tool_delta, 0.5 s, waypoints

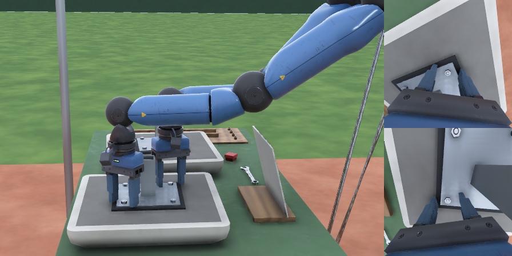R -54 500 1366, 0 100 0, -93 0 -38, 52. L -165 500 1230, 1 100 0, -88 1 48, 52. Base. Camera 587, 0 25 97, 100 -1 0

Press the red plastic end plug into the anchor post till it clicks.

R497499486500500499500 L500500491500500500500 B500500500
